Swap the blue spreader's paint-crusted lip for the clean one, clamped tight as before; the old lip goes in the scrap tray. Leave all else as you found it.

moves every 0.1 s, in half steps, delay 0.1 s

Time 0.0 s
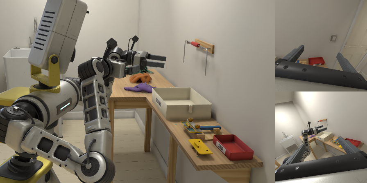C516 R490565555539507592591509460110e477617459 L534577635599507486485506401110e458638664

hold
B500500502
B502500507
B504500514
B506500521
B507500528
L498500502 B509500535
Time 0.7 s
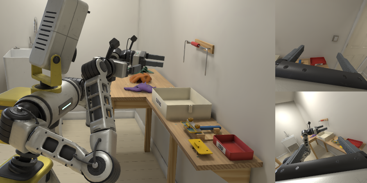C516 R491565558535507593593509464110e484617463 L532577640599507490490506401110e453638666

R500500502 B511501542
B513501548
B514501554
B516500559
B517501564
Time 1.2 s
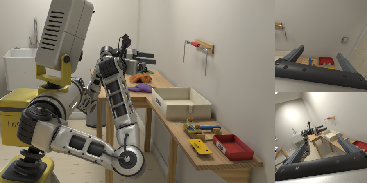C516 R495565570518507598598509481110e506617476 L521577658599507507507506400110e438638670

L500500502 B518501569
B519501573
B520501576
R500500500 B521502579
B522502582
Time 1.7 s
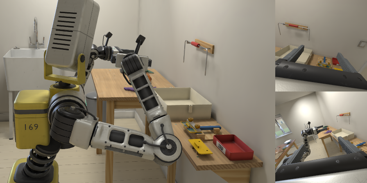C516 R497565589492507599599509507110e533617502 L499577681594507533533506406110e415638671

B522502585
B522502586
B522502586
B523502586
B523501586
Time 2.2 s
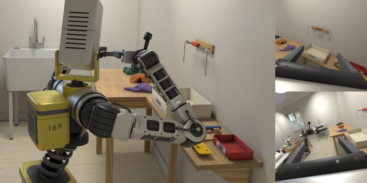C516 R492565613461507592592509538110e554617541 L465577700579507561560506421110e389638664

B522501585
B522502583
B521502581
B521502578
B519501575
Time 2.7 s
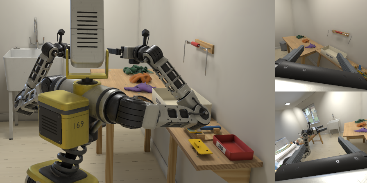C516 R481565633435507576576509564110e562617583 L429577708557507582582506443110e368638650

B518501571
B517501566
B517501561
B515501556
L502500500 B513501550
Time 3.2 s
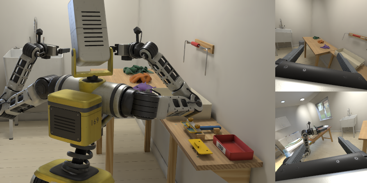C516 R468565646419507558558509581110e559617616 L399577705535507593593506465110e354638636

B511500544
B510500538
R502500500 B509500532
R502500500 B507500525
B504500517
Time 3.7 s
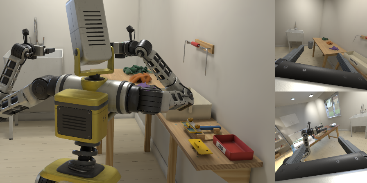C516 R459565652411507545546509589110e554617634 L383577701521507598598506479110e349638626

L502500500 B502500510
L502500502
L502500502
hold
hold
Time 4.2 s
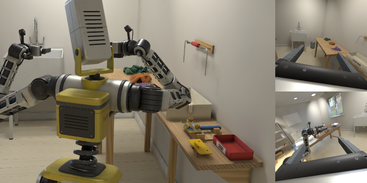C516 R458565652410507543543509590110e553617636 L380577700518507598598506481110e348638625

hold
R512510501488502501497
R528522503472502501489
R552538505450506502500
R572554508430512503491
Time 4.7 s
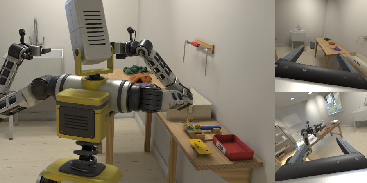C516 R464570653411514543545527585099e557619633 L380577700518507598598506481110e348638625

R586564508418518504500
R590566508412522504491
R591566510412526504500
R593568510416532502491
R592568508418538500500
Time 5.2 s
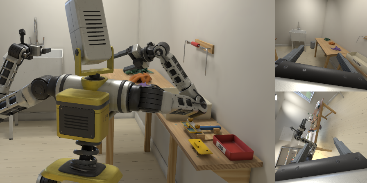C516 R488587655418543539555578530072e571623619 L380577700518507598598506481110e348638625

R592568508420542500492
R592566508422546500500
R594568507424550498491
R594566507428554496500
R594566507432558495491e524488455
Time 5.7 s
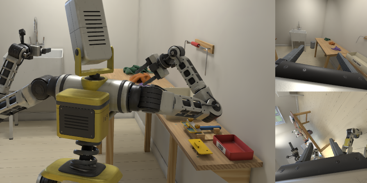C516 R513605657434568532550571450055e582620603 L380577700518507598598506481110e348638625

R594564507436562493500
R596566507437566491491
R596564507441570489500
R596564505445572489500
R596564505449574486500
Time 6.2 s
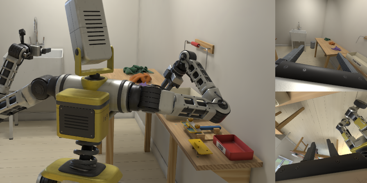C516 R538622658456587521504526403037e586616593 L380577700518507598598506481110e348638624

R596564505453576484500e511478477
R596562507459578482500
R598560507463580480497
R596560507469582477497
R592558506473580475500
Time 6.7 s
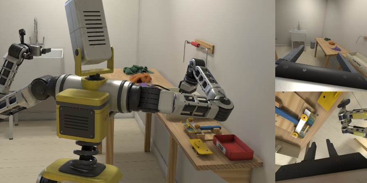C516 R564639660482598509438496422034e588614590 L380577700518507598598506481110e348638625

R582552504479570477500
R566542505485558481500
R546528504491540484500
R528518503496524490500
R512508501500512496500
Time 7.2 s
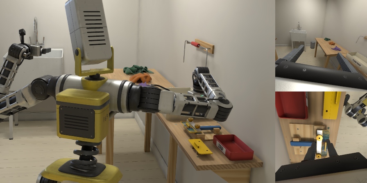C516 R580649660499600500409499459034e587615592 L380577700518507598598506481110e348638625

hold
hold
hold
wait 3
Re502492498
Re504480498
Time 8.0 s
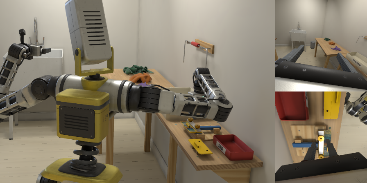C516 R580649660500600500408500460034e587614591 L380577700518507598598506481110e348638625

Re506470496
Re506468494
Re506470492
Re504470496
Re504472494
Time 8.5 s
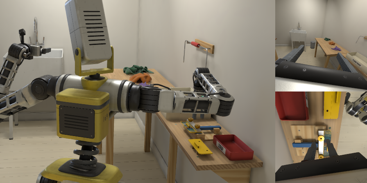C516 R580649660500600500408500460034e589607589 L380577700518507598598506481110e348638625

hold
Re502488498
hold
hold
hold
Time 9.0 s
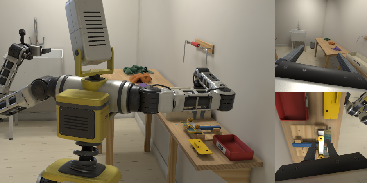C516 R580649660500600500408500460034e589603589 L380577700518507598598506481110e347638625

R500518500498498500500
R500536500
R500550500500496498500
R500550502
R498540500500498500500
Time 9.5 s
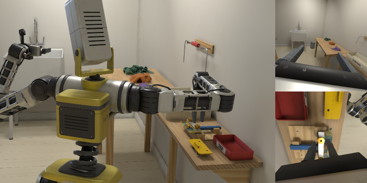C516 R580657660500600500409500458034e589606589 L380577700518507598598506481110e347638625

R500524500
R500510500
hold
hold
R500500500500500500466
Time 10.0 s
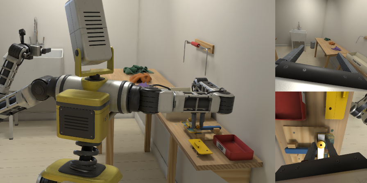C516 R580661660500600500409500458034e589607589 L380577700518507598598506481110e347638625

hold
hold
hold
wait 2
R500500500500450500500
R500500500500400500500
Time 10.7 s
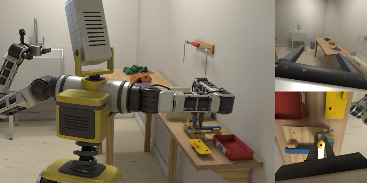C516 R580661660500600500415500447024e589607589 L380577700518507598598506481110e347638625

R500500500500378500500
R500500500500378500500
R498500500500376500500e500494500
R498500500500376500500
R500500500500376500500
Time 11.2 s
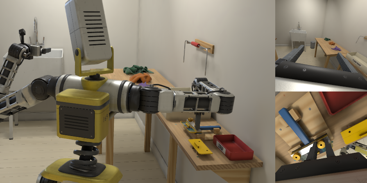C516 R580661660500600500511500401024e589606589 L380577700518507598598506481110e348638624

R500500500498378500500
R500500500498378500500
R500500500498376500500
R500500500498376500500
R500500498500376500500e500494502
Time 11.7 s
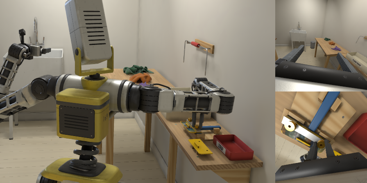C516 R580661661500600500594500466024e589607589 L380577700518507598598506481110e348638624

R500500498500376500500
R502500500500376500500
R502500500500376500500
R500500500498376500500
R500500500498378500500
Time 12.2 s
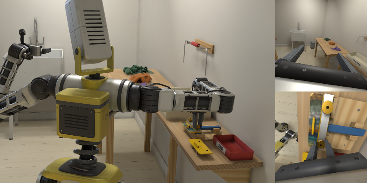C516 R580661660500600500571500571024e589606589 L380577700518507598598506481110e348638624

R500500500500378500500
R500500500500376502500e500496502
R500500500498376502500
R500500500498376500500
R500500500500384500511
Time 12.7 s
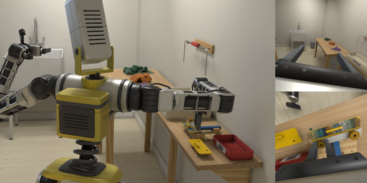C516 R580661660500600500467500594024e589606589 L380577700518507598598506481110e348638624

R500500500500426500500
R500500500498472500500
hold
R500500500500508500500
R500500500500550500500
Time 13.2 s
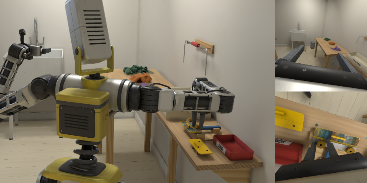C516 R580661660500600500440500580035e589606589 L380577700518507598598506481110e348638624

R500500500500596500500e500496502
R500500500500618500500
R500500500500622500500
R500500500500624500500
R500500500500624498500
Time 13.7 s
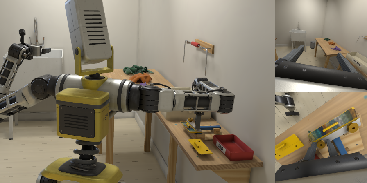C516 R580661660500600500535500594035e589606589 L380577700518507598598506481110e348638624

R498500500500624498500
R498500500500624500500e500498502
R500500500500624500500
R502498500500624500500
R500500500500622498500
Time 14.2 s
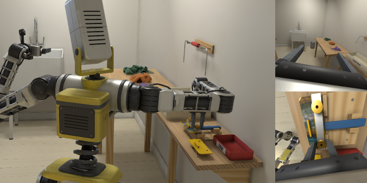C516 R580661660500600499600500509035e589606589 L380577700518507598598506481110e348638624

R500500500500622498500
R500500500500624500500e500498500
R500500500502624500500
R500500500500624498500
R500500500500622500500
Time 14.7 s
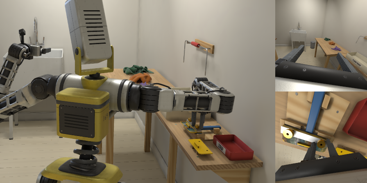C516 R580661660500600500551500414035e589607589 L380577700518507598598506481110e348638624

R500500500500624500500e500498502
R500502498500624500500
R500500500500624498500
R500500500500622500500
R500500502500622500500
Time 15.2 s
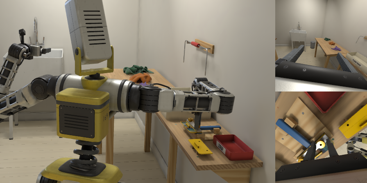C516 R580661660500600500445500417035e589607589 L380577700518507598598506481110e348638624

R500500500500616500465
R500500500500574500500e500496502
R500500500500528500500
hold
R500500500500492500500
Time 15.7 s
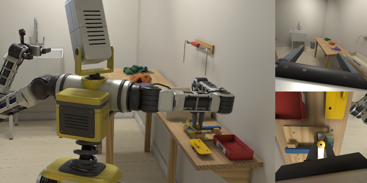C516 R580661660500600500409500458024e589607589 L380577700518507598598506481110e348638624

R500500500500450500500
R500500500500404500500
R500500500500382500500
R500500500500378500500
R500500500500376500500
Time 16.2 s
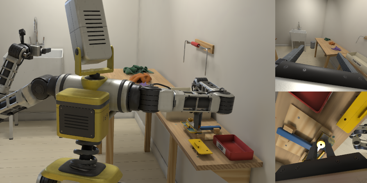C516 R580661660500600500466500406024e589607589 L380577700518507598598506481110e348638624

R500500500500376500500e500496502
R500498500500376500500
R500498500500376500500
R500498500500376500500
R500500500500376500500
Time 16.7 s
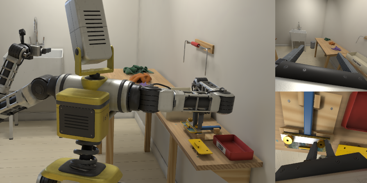C516 R580661660500600500570500429024e589607589 L380577700518507598598506481110e348638624

R500498500498376500500e500494502
R500498500498378500500
R500498502500378500500
R500500500500376500500
R500500500500376500500
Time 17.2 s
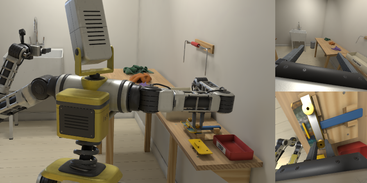C516 R580661660500600500595500533024e589606589 L380577700518507598598506481110e348638624

R500500500500376500500
R500498500498376500500
R498498500498376500500e500494502
R500500500500376500500
R500500500500376502500
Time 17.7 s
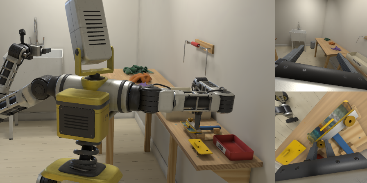C516 R580661660501600500511500599024e589606589 L380577700518507598598506481110e348638625

R500498500498378500500
R500498500498386500510
R500500498498426500500
R500500498500470500500
hold
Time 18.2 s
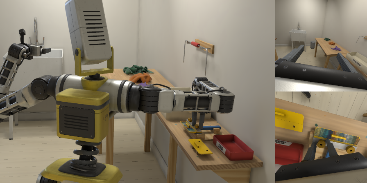C516 R580661660500600500438500578034e589606589 L380577700518507598598506481110e348638625

hold
hold
R500500502500552500500
R500500502500602500500e500494502
R500500500500622500500
R500500500500622500500
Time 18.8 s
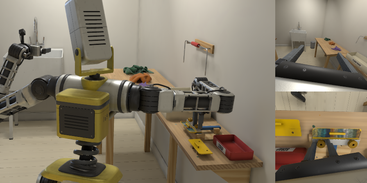C516 R580661661500600500480500598034e589605589 L380577700518507598598506481110e348638625

R500502498500622500500
R500500500500624500500
R500500500500624500500
R500500500500624498500
R500500500500622498500e500494502
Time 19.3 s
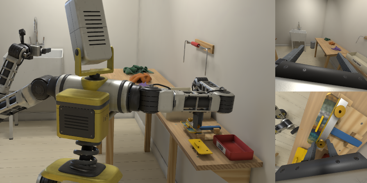C516 R580661660500600500579500561034e589606589 L380577700518507598598506481110e348638625

R498500500500622500500
R500500500502624500500
R500502500500624500500
R500500500500624500500
R500500500500624500500
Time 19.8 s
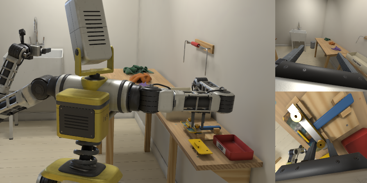C516 R580661660500600500589500455034e589606589 L380577700518507598598506481110e348638625

R500500500500624498500
R500500500500622498500
R500500500500622500500e500496502
R500500500500624500500
R500500500500624500500
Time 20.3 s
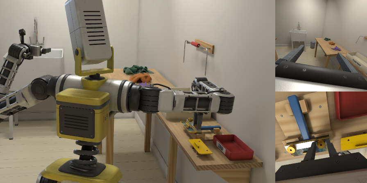C516 R580661660500600500498500400034e589606589 L380577700518507598598506481110e348638625

R500502500500624500500
R500502500500624500500
R500500500500614500465
R500498500500572500500
R500500500500528500500
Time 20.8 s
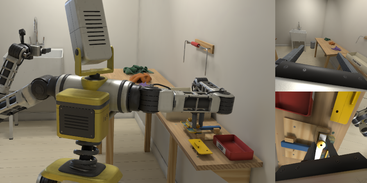C516 R580661660500600500412500453025e589607589 L380577700518507598598506481110e348638625

hold
R500500500500492500500
R500500500500450500500
R500500500500404500500e500494502
R500500500500382500500
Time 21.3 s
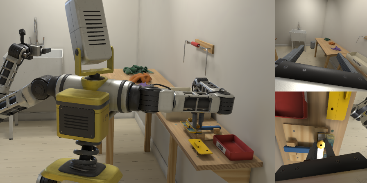C516 R580661660500600500422500438025e589607589 L380577700518507598598506481110e348638625

R500500500500378500500
R500500500500376500500
R500500500500376500500
R500500500500376500500
R500500498500376500500e500496502
